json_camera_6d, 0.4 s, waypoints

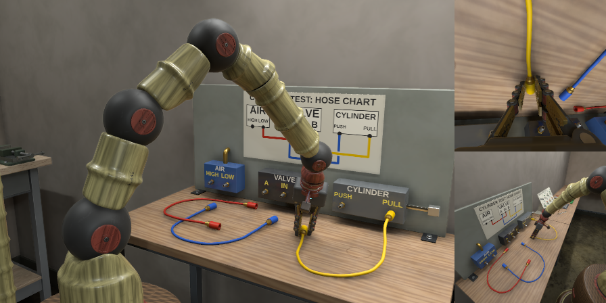R 235 233 1233, 0 79 61, -96 -17 23, 21. Base. Camera 513, -1 -98 -21
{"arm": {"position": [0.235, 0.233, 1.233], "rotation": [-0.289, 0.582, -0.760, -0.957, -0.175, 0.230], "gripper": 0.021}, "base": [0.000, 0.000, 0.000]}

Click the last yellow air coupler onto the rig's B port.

{"arm": {"position": [0.234, 0.218, 1.231], "rotation": [-0.290, 0.582, -0.760, -0.957, -0.175, 0.231], "gripper": 0.013}, "base": [0.000, 0.000, 0.000]}
